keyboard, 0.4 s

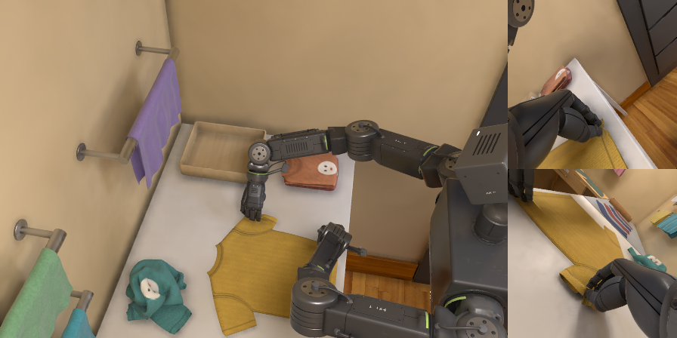R 12 1307 979, 0 100 0, -19 0 -98, 0, tips 14 40 101, 17 51 105, 3 45 104, -10 43 102, -23 45 92. L 233 1307 863, 0 100 0, -19 0 -98, 0, tips 12 -31 105, 18 -42 106, 4 -42 105, -11 -39 103, -23 -40 92. Base. Camera 2121, 0 75 67, 100 0 0

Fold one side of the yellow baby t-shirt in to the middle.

R> a2 r19 s7 i1 j1 L> a1 r7 s2 i1
